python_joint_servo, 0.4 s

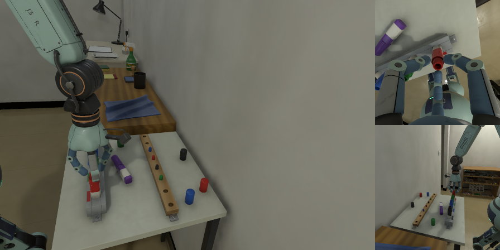R joints 18 17 129 5 26 120, 340 -117 120, 1 0 -100, -80 -60 -1, 29, tips 0 -23 146, 21 9 146, -18 12 146. Torso joints 289. Base. Camera 375 -611 519, 36 81 -46, 93 -35 11
arm.servo_j([0.320, 0.304, 2.254, 0.093, 0.461, 2.102])
arm.gripper.move(0.029)
arm.move_thumb(0.000, -0.023, 0.146)
arm.move_index(0.021, 0.009, 0.146)
arm.move_middle(-0.018, 0.012, 0.146)
torso.move(0.289)
base.move(0.000, 0.000, 0.000)

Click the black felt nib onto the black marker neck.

arm.servo_j([0.225, 0.287, 2.082, 0.042, 0.648, 2.080])
arm.gripper.move(0.034)
arm.move_thumb(0.000, -0.025, 0.146)
arm.move_index(0.022, 0.011, 0.146)
arm.move_middle(-0.022, 0.013, 0.146)
